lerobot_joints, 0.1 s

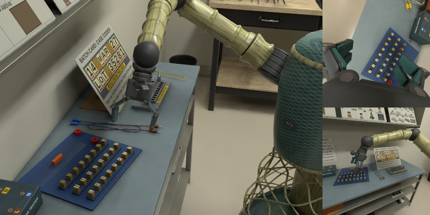R joints 132 43 57 105 109 56 2, 793 -147 198, 38 26 -89, 76 -63 15, 112. Torso joints 449. Base. Camera 1295 830 939, -45 -72 -52, -85 53 1
{"j1.pos": 132.5, "j2.pos": 43.4, "j3.pos": 57.1, "j4.pos": 105.1, "j5.pos": 109.1, "j6.pos": 55.8, "j7.pos": 1.8, "grip.pos": 100, "t1.pos": 449.3, "forward.pos": 0.0, "left.pos": 0.0, "turn_left.pos": 0.0}

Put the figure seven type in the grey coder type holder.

{"j1.pos": 132.4, "j2.pos": 44.9, "j3.pos": 55.8, "j4.pos": 104.7, "j5.pos": 108.5, "j6.pos": 53.5, "j7.pos": 8.8, "grip.pos": 100, "t1.pos": 449.3, "forward.pos": 0.0, "left.pos": 0.0, "turn_left.pos": 0.0}
